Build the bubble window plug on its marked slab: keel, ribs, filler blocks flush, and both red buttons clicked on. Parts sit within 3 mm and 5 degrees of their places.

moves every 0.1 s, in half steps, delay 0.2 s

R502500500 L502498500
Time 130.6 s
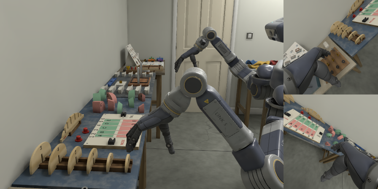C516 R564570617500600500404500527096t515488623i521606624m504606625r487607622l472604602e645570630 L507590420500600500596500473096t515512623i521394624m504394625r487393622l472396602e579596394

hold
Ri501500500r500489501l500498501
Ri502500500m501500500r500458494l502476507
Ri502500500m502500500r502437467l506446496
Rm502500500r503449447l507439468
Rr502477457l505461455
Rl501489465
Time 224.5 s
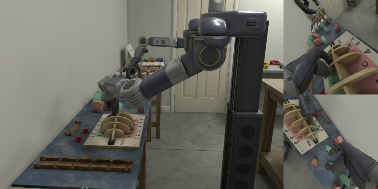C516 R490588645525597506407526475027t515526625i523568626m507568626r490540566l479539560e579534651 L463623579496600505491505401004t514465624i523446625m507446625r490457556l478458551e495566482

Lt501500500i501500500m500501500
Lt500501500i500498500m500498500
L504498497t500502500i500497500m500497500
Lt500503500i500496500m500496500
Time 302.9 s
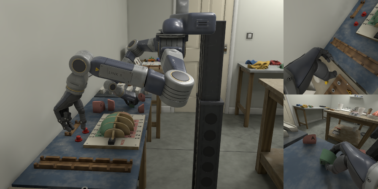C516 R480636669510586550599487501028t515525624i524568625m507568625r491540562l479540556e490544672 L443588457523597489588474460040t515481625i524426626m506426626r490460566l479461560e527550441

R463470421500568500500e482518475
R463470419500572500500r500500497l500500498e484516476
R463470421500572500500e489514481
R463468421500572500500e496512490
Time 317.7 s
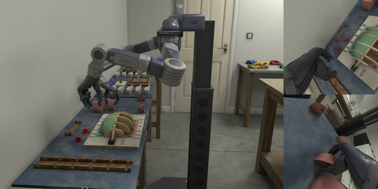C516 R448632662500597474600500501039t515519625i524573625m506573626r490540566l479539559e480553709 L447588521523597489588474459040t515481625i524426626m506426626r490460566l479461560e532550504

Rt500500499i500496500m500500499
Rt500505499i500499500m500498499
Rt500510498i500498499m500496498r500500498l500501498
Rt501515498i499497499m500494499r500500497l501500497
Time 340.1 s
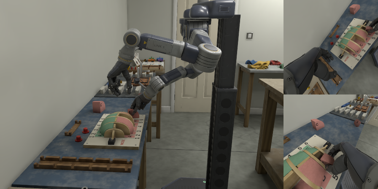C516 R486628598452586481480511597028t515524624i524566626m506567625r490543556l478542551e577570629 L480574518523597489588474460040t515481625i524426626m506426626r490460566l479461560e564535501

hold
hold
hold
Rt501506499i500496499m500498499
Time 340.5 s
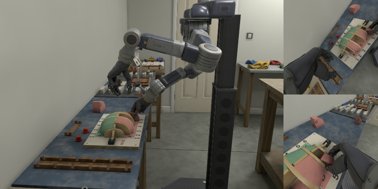C516 R487631598452585480480511597028t515523624i524566626m506567625r490543556l478542551e577571629 L480574517523597490588474460040t515481625i524426626m506426626r490460566l479461560e564535501

R500498502t501500500i500500501m500500501
Rt500499500i500502500m500502500
Rt500497500i500503500m500503500
Rt500497500i500505500m500504500
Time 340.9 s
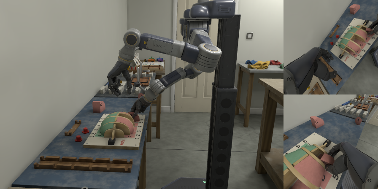C516 R487631598452585480480511597030t514522624i524566626m506568625r490543556l478542551e577571629 L480574517523597490588474460040t515481625i524426626m506426626r490460566l479461560e564535501

Rt500492500i500512500m500508500r500499502l500499501
R512496502502498500500t501494500i500514500m500507500r500497503l501497503
R526492500t501497500i500514499m500505500r500498506l500499504
R544486497504496501500i500505499r500499504l500499503
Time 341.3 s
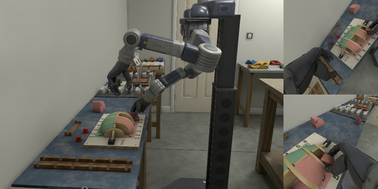C516 R487631598452585481480511597041t514517624i523572625m506574625r490542557l478541551e578571629 L480574517523597490588474460040t515481625i524426626m506426626r490460566l479461560e564535501

R556484497506494501500i500498500m500501500l501500506
R546492511506494501500r500500502
R527504528508496501500r500500502
R503518544508496501500r500500502
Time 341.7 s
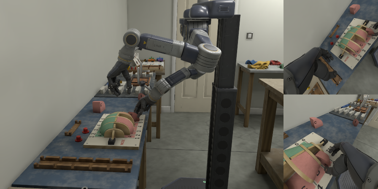C516 R496628597452586482476507597048t515515624i524580625m506577625r490541562l479539557e585573633 L480574517523597490588474460040t515481625i524426626m506426626r490460566l479461560e564535501

R488526553508496501500i500499500r500500502
R486520541r500500502
R489510520502500502500r500500502
R488502500
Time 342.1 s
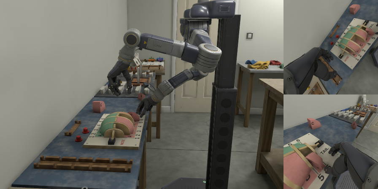C516 R496632607452587486474501596047t515515624i524578625m506577625r490540564l479540559e586577638 L480574518523597490588474460040t515481625i524426626m506426626r490460566l479461560e564535501

R482500489
R475498486
R470498491
R467498497
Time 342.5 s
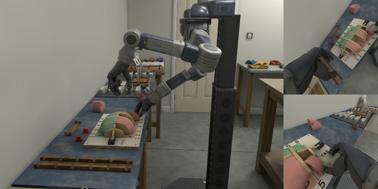C516 R492633606452586487474500597047t515516624i524578625m506577625r490540566l479540559e582575635 L480574517523597490588474460040t515481625i524426626m506426626r490460566l479461560e564535501

R468498503
R478498501e477498496
R488498502
R496500503
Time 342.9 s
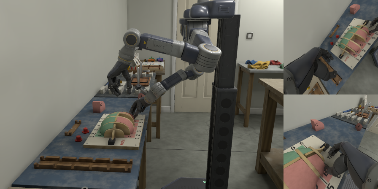C516 R484633605452586486474501597047t515516624i524578625m506577625r490540566l479540559e577573632 L480574518523597489588474460040t515481625i524426626m506426626r490460566l479461560e564535501

hold
hold
hold
R509494507500498500500t501500501 L497504519t500507500i500492500m500492500
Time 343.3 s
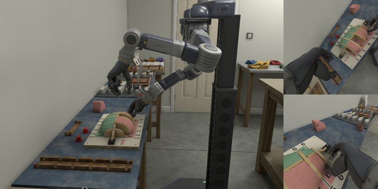C516 R484633605452586486474501597046t514516624i524578625m506577625r490540566l479540559e576574633 L480574517523597490588474460040t515481625i524426626m506426626r490460566l479461560e564535501

R519488515500496498500 L488510538502498502500t500514500i500485500m500485500
R523470541499488496500 L476520569505496503500
R519452572499478492500 L466528594505496503500e457522513
R514454601500470488500t500500499 L461532611505496505500e450522516
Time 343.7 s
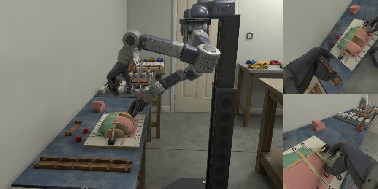C516 R487630609454587484469501595047t515516625i524577625m506577625r490540566l479540559e582576637 L477577525522597492589476461064t515492625i524413626m506414626r490460566l479461560e561538502

R510462612500464488500 L459532612505496505500e446522519
R505468594498468490500 L468528590503496504500t500501500
R503474570501476492500e485524598 L476520567503496504500
R505482558501482494500 L480518554
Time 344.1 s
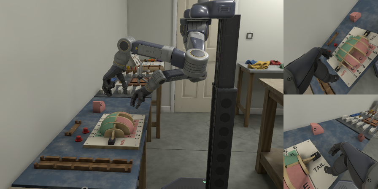C516 R489622630466590474448505585046t515516624i524577625m506577625r490540566l479540559e588586661 L468584548520598495590479463069t515495625i524411626m506411626r490460566l479461560e549542506

R505482556501482494500 L482518553503498504500
R504478564501478494500e431496651 L480518564505498503500
R506478576503476491500e449480640 L475520573505498503500
R509482586502476489500e480468617 L474522577503496504500
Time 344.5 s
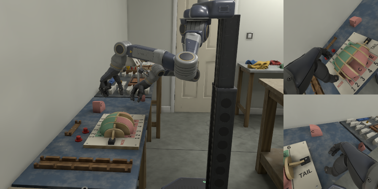C516 R489618640473592471437506578047t515516624i524577625m506577625r490540566l479540559e576588689 L464587558518598498591482464069t515496625i524411626m506411626r490460566l479461560e542546510

R509476594502470488500e496456616 L469526588503496506500
R511470608504464487500 L463532601505496505500
R510466616506460487500 L461536611505494505500e432518559
R509466618506460487500 L457536614505494505500e433514565
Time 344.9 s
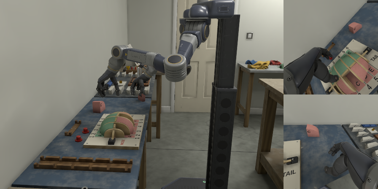C516 R491613660487594469423510563047t515516624i524577625m506577625r490540566l479540559e575578716 L456593577516599501593485466069t515496625i524411626m506411626r490460566l479461560e530549519

R509466618508462489500 L457536614505496507500e438514571
R508468616509462491500 L459534612505494507500e441512576
R510468614509460491500 L459534610507494507500e446510583
R510466614511460490500 L459536610507494507500e450506591
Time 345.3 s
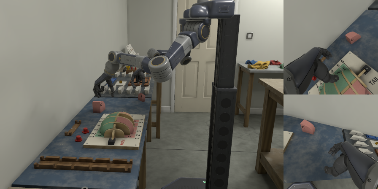C516 R494606686504596473409515538047t515516624i524577625m506577625r490540566l479540559e581559737 L447602602512599505594490469069t515496625i524411626m506411626r490460566l479461560e516552534

R510466612511460490500e521418541 L457536610505494507500e453502599
R512466612511460492500 L457536610505496507500e458498606
R512466612511460494500 L458534608505496507500e465494609
R512466612513460494500 L459532602505494507500e473490612
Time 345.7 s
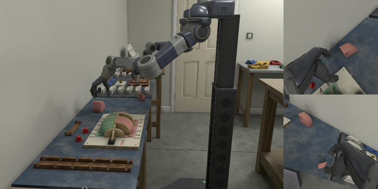C516 R496599711518597484403520511047t515516624i524577625m506577625r490540566l479540559e586540747 L437610627508599509596494472069t515496625i524411626m506411626r490460566l479461560e506552555

R511468606513462494500 L470522578505494505500e484490594
R509468598512464496500 L481512548
R510474573510470498500 L489504520503498504500
R507484547508480499500 L497500505
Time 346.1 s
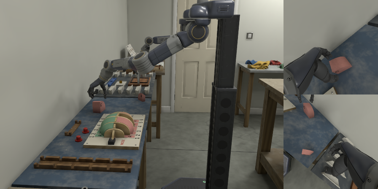C516 R498592737525597499404524485047t515516624i524577625m506577625r490540566l479540559e587531750 L429616647505599512597498475069t515495625i524411626m506411626r490460566l479461560e502550575

R505492521504490499500 L500498498
hold
hold
hold
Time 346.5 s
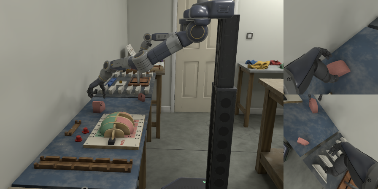C516 R499589746525597506407525474047t515516624i524577625m506577625r490540566l479540559e587530750 L428617649504599513597499476069t515495625i524411626m506411626r490460566l479461560e503550576

hold
hold
R503498493
hold
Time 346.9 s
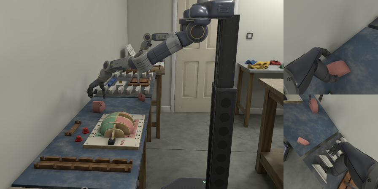C516 R499589747525597506407526474047t515516624i524577625m506577625r490540566l479540559e587530750 L428617649504599513597500476069t515495625i524411626m506411626r490460566l479461560e502550576

hold
R502498498
hold
L504502497
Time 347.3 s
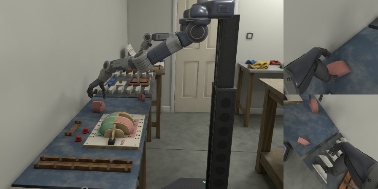C516 R499589746525597506407526474047t515516624i524577625m506577625r490540566l479540559e587530750 L428617649504599513597500476069t515495625i524411626m506411626r490460566l479461560e502550576

L504510497
L501524496
L501538496
L502544498
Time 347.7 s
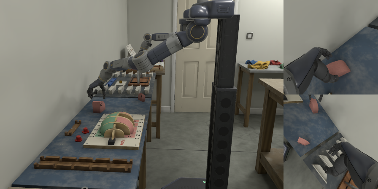C516 R499589746525597506407526474047t515516624i524577625m506577625r490540566l479540559e587530750 L428619649504599513597500476069t515495625i524411626m506411626r490460566l479461560e503551577

L502534498
L504520497
L503508495
hold
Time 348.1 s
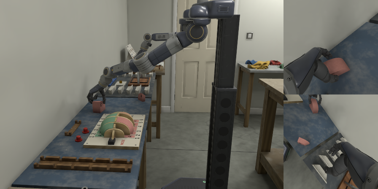C516 R499589746525597506407526474047t515516624i524577625m506577625r490540566l479540559e587530750 L428627649504599513597499476069t515495625i524411626m506411626r490460566l479461560e505553581

hold
hold
hold
hold
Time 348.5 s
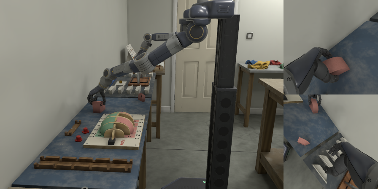C516 R499589746525597506407526474047t515516624i524577625m506577625r490540566l479540559e587530750 L428628648504599513597499476069t515495625i524411626m506411626r490460566l479461560e505553581

L502496500
hold
hold
hold
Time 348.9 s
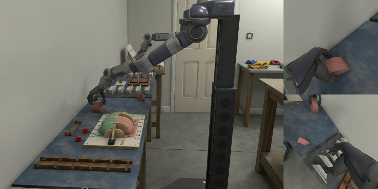C516 R499589746525597506407526474047t515516624i524577625m506577625r490540566l479540559e587530750 L428628649504599513597500476069t515495625i524411626m506411626r490460566l479461560e505553582

Lt500496500i500504500m500505500
hold
Lt500496500m500505500
Lt500496500i500504500m500505500
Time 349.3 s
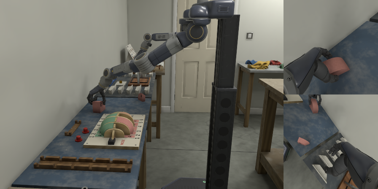C516 R499589746525597506407526474047t515516624i524577625m506577625r490540566l479540559e587530750 L428628649504599513597500476065t515494625i524413626m506414626r490460566l479461560e505553582

Lt500496500i500504500m500505500
Lt500496500i500504500m500506500
Lt500496500i500505500m500506500
Lt500496500i500505500m500506500
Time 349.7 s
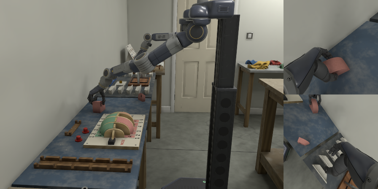C516 R499589746525597506407526474047t515516624i524577625m506577625r490540566l479540559e587530750 L428628649504599513597500476055t515489625i524418626m506420626r490460566l479461560e505553582

Lt500501500i500505500m500501500
Li500506500m500500499
Li500502500
Lt500494500m500504499
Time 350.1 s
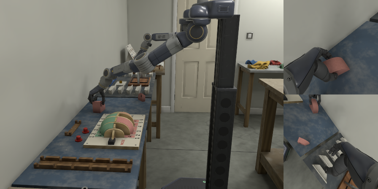C516 R499589746525597506407526474047t515516624i524577625m506577625r490540566l479540559e587530750 L428628649504599513597500476051t515489625i524423626m506423626r490460566l479461560e505553582

Lt500489499i499503499m500506499r500499498l500499498
Lt501486499i499505499m500507499r500500497l501500497
L504492497r500500497l501499497
L504482497t501487499i500506499m500507499r500500497l501499498
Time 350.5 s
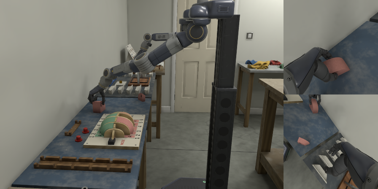C516 R499589746525597506407526474047t515516624i524577625m506577625r490540566l479540559e587530750 L428628649504599513597500476049t515488625i523424625m506424625r490459564l479460558e505553582

L504466497r500500497l501500498
L504442497r500500497l500500498
L502424498e484474474
L502414498r500499497l500500498e482468477
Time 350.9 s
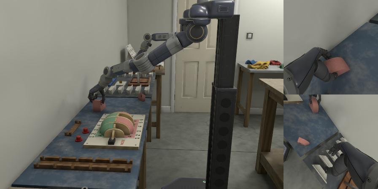C516 R499589746525597506407526474047t515516624i524577625m506577625r490540566l479540559e587530750 L428623649504599513597500476048t515488625i524425625m507425626r490460561l479460555e504552578

L504414497e485470480
L504418497r500499498l500499498e485472484
L502428498e486474490
L502448498r499499498l500499498e491480495
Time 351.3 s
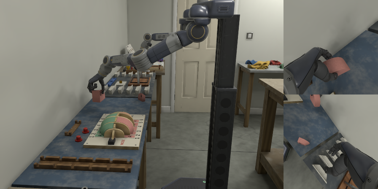C516 R499589746525597506407526474047t515516624i524577625m506577625r490540566l479540559e587530750 L428605649504599513597500476048t515488625i524425625m507425626r491459558l479460553e500546572

L502470500
L504488499
hold
hold
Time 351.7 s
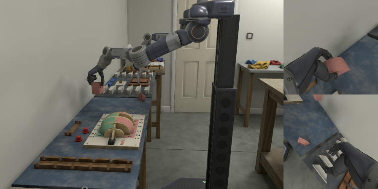C516 R499589746525597506407526474047t515516624i524577625m506577625r490540566l479540559e587530750 L428596649504599513597500476048t515488625i524425625m507425626r490458556l478459551e499543571

L501498496
hold
B500502500
B502508500
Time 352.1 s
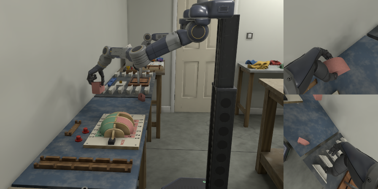C516 R499589746525597506407526474047t515516624i524577625m506577625r490540566l479540559e587530750 L428596649504599513597499476048t515488625i524425625m507425626r490458556l478459551e499543571

B504519500
R501496492502500500500 B507531500
B509541500
B511549500
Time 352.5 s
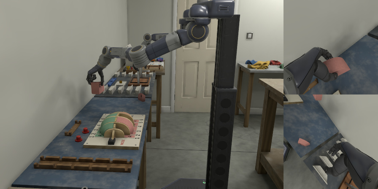C516 R498589742525597506407525474047t515516624i524577625m506577625r490540566l479540559e585529743 L427596645504599513597500475048t516488625i524425625m507425626r490458556l478459551e497543563

B512556500
B514560500
B514562500
B514563500
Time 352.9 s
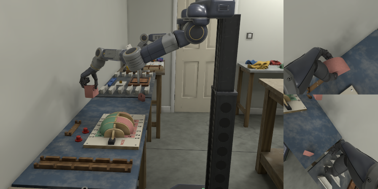C516 R489589715525597507407526474047t515516624i524577625m506577625r490540566l479540559e578529720 L418596617504599513597500476048t516488625i524425625m507425626r490458556l478459551e489543540

B514562500
Lm499508498r500499500l500499500 B513558500
B511551500
B510544500
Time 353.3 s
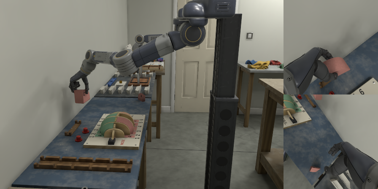C516 R481589689525597507407526475047t515516624i524577625m506577625r490540566l479540559e570530693 L410596591504599513597499476048t516488625i524425625m506425626r490458556l478459551e481543514

R505500505 B508535500
B506525500
B503513500
hold
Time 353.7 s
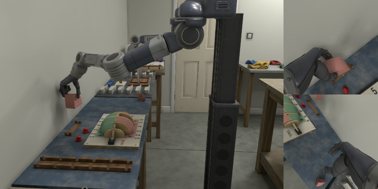C516 R476588672525597507407526475047t515516624i524577625m506577625r490540566l479540559e565530678 L405596575504599514597500476048t516488625i524425625m506425626r490457556l478458551e476543498

hold
L521498503500508500500 B500500500
L540498496500518500500
L567500487500532500500
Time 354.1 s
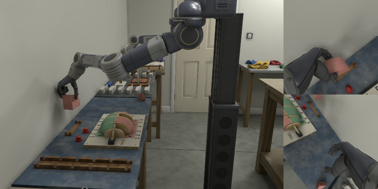C516 R476589673525597506407526475047t515516624i524577625m506577625r490540566l479540559e565530677 L406596576504599513596500473048t516488625i524425625m506425626r490457556l478458551e476544496

L593502485500544500500e523526438
L612502488500552500500e524524435
L622502493500558500500e527522439
L625502494500560498500e528520447
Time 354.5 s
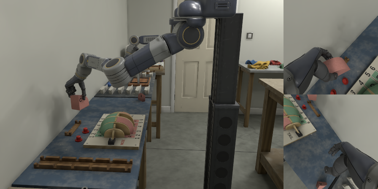C516 R476589672525597507407526474047t515516624i524577625m506577625r490540566l479540559e564530676 L421596573507599511587500450048t516488625i524425625m506425626r490457556l478458551e481549483

L623502495500558498500e527516455
L622502493500558498500e524512462
L622502491502558498500e521510468
L622502489502558498500e518508475
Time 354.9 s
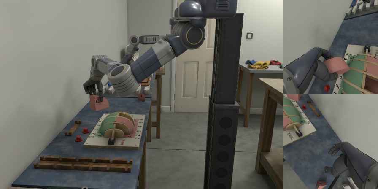C516 R476589673525597507407526475047t515516624i524577625m506577625r490540566l479540559e564530676 L448597572511599507557500418048t516488625i524425625m506425626r490457556l478458551e487553473

L622506491500558498500e513506482
L618514493500556498500e513508490
L608522493500552500500e512512496
L578524494500538500500e508510501
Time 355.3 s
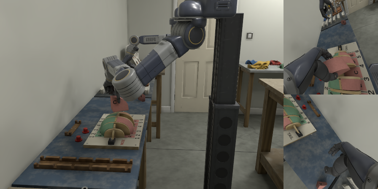C516 R476589672525597507407526475047t515516624i524577625m506577625r490540566l479540559e564529676 L474598570513599502518500402048t516488625i524425625m506425626r490457556l478458551e491555468

L548518494500522498500
L524510496500512498500
L512504496t499487498
hold
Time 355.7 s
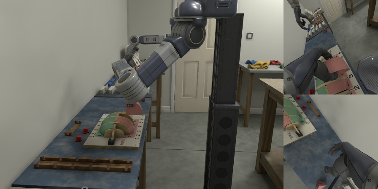C516 R476589672525597507407526475047t515516624i524577625m506577625r490540566l479540559e564529676 L489603569513599499493500400048t516488625i524425625m506425626r490457556l478458551e492557468

hold
hold
hold
hold
